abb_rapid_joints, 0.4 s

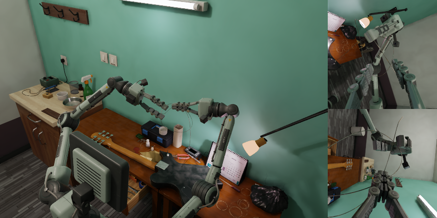R joints 97 12 -20 48 -61 100 -121, 580 -13 1268, -26 95 -15, 11 19 98, 0. L joints 118 43 -66 88 -44 63 65, 499 5 1274, 17 -93 -34, -9 -35 93, 50. Torso joints 236. Camera -167 -493 1788, 69 51 -52, 60 -80 3
T_ROB_R: MoveAbsJ [96.7,11.5,-20.1,47.8,-61.5,99.8,-120.8], vmax, fine, tool0;
T_ROB_R: g_MoveTo 0.0;
T_ROB_L: MoveAbsJ [117.8,42.7,-66.3,88.0,-43.8,63.4,64.5], vmax, fine, tool0;
T_ROB_L: g_MoveTo 49.9;
Set_torso [235.6];

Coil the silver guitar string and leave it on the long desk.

T_ROB_R: MoveAbsJ [106.3,11.4,-24.9,43.3,-68.6,100.8,-127.8], vmax, fine, tool0;
T_ROB_L: MoveAbsJ [124.3,34.5,-68.1,75.5,-44.8,78.4,60.5], vmax, fine, tool0;
